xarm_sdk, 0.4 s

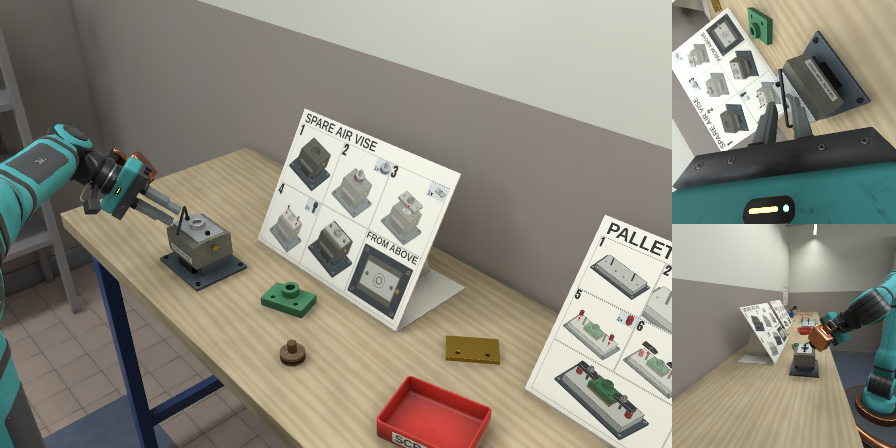R 512 273 1016, 56 -56 -61, -44 43 -79, 20. Camera -73 -764 1678, 61 60 -52, 69 -72 -3
arm.set_servo_cartesian([511.6, 272.6, 1016.2, -127.9, -0.4, -135.0])
arm.set_gripper_position(152)

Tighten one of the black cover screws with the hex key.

arm.set_servo_cartesian([510.7, 252.5, 1023.2, -167.3, 0.2, -134.7])
